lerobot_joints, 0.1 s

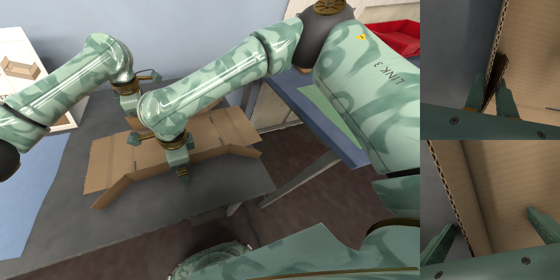R joints 121 11 -107 110 119 -85 30, 445 5 13, 2 1 -100, 100 4 2, 109. L joints 98 17 -71 74 120 -127 11, 628 96 42, 0 1 -100, -100 -3 0, 18. Torso joints 140. Base. Head -17 54. Camera 232 -21 399, 56 -17 -81, -29 -96 0
{"right_j1.pos": 120.7, "right_j2.pos": 10.8, "right_j3.pos": -107.5, "right_j4.pos": 110.4, "right_j5.pos": 118.8, "right_j6.pos": -85.1, "right_j7.pos": 29.8, "right_grip.pos": 99, "left_j1.pos": 97.5, "left_j2.pos": 17.2, "left_j3.pos": -71.4, "left_j4.pos": 74.4, "left_j5.pos": 119.9, "left_j6.pos": -127.0, "left_j7.pos": 10.8, "left_grip.pos": 16, "t1.pos": 140.1, "forward.pos": 0.0, "left.pos": 0.0, "turn_left.pos": 0.0, "pan.pos": -17.1, "tilt.pos": 54.4}

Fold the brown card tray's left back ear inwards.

{"right_j1.pos": 119.3, "right_j2.pos": 10.9, "right_j3.pos": -107.8, "right_j4.pos": 109.1, "right_j5.pos": 119.3, "right_j6.pos": -85.0, "right_j7.pos": 28.2, "right_grip.pos": 100, "left_j1.pos": 97.5, "left_j2.pos": 17.1, "left_j3.pos": -71.4, "left_j4.pos": 74.0, "left_j5.pos": 119.8, "left_j6.pos": -127.0, "left_j7.pos": 10.5, "left_grip.pos": 16, "t1.pos": 139.4, "forward.pos": 0.0, "left.pos": 0.0, "turn_left.pos": 0.0, "pan.pos": -17.1, "tilt.pos": 54.4}
